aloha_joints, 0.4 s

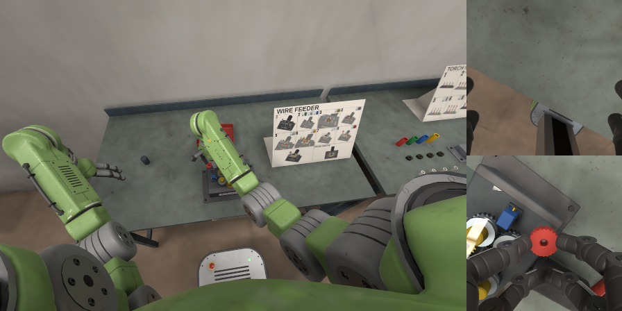R joints -27 16 25 67 127 138 118, 512 25 126, 0 0 -100, 81 59 0, 19, tips 18 -17 146, 18 18 146, -18 4 145, -18 -4 145. L joints 34 -20 84 49 118 150 -156, 419 423 221, 0 0 -100, 49 -87 0, 126, tips 18 74 147, 18 -74 147, -18 -74 147, -18 74 147. Torso joints 847. Base. Head -8 58. Camera 102 -8 830, 52 -8 -85, -14 -99 0
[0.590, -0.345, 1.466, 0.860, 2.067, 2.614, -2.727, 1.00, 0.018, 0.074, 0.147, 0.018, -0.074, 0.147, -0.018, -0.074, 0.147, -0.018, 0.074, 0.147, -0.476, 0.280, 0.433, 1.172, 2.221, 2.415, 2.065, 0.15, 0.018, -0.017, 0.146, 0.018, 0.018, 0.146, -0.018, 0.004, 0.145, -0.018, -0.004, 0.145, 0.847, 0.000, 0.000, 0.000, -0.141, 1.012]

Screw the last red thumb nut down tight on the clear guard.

[0.590, -0.342, 1.464, 0.859, 2.067, 2.613, -2.726, 1.00, 0.018, 0.074, 0.147, 0.018, -0.074, 0.147, -0.018, -0.074, 0.147, -0.018, 0.074, 0.147, -0.472, 0.279, 0.412, 1.210, 2.207, 2.442, 2.284, 0.03, 0.018, 0.017, 0.126, 0.017, -0.029, 0.113, -0.018, -0.038, 0.109, -0.018, 0.038, 0.109, 0.848, 0.000, 0.000, 0.000, -0.143, 1.009]
